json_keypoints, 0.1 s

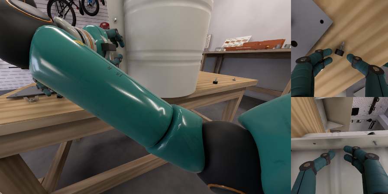R 547 79 777, 97 -25 -1, 1 1 100, 19, tips 0 -19 145, 12 18 146, -12 18 147. L 499 298 648, 4 -3 -100, -41 -91 1, 33, tips 0 26 145, 12 -25 146, -12 -24 146. Base. Head -2 23. Camera 176 -3 761, 92 -3 -39, -3 -100 0
{"right": {"points": [430.6, 109.4, 778.2, 546.5, 78.9, 757.8, 546.9, 79.2, 797.0], "thumb": [0.0, -18.6, 145.5], "index": [11.5, 17.6, 146.2], "middle": [-11.5, 17.6, 146.5]}, "left": {"points": [495.1, 301.2, 768.3, 488.4, 273.4, 648.8, 510.5, 321.9, 648.1], "thumb": [0.0, 25.8, 145.0], "index": [11.5, -25.0, 146.2], "middle": [-11.5, -24.3, 146.4]}, "base": [0.0, 0.0, 0.000], "head": [-0.028, 0.399]}

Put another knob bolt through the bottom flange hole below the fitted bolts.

{"right": {"points": [430.6, 109.4, 778.1, 546.6, 78.9, 757.5, 546.9, 79.2, 797.2], "thumb": [0.0, -18.9, 145.6], "index": [11.5, 18.0, 146.3], "middle": [-11.5, 17.8, 146.5]}, "left": {"points": [494.8, 301.4, 758.0, 487.7, 272.3, 638.5, 510.9, 323.2, 637.8], "thumb": [0.0, 27.2, 145.3], "index": [11.5, -26.2, 146.5], "middle": [-11.5, -25.6, 146.7]}, "base": [0.1, 0.0, 0.000]}
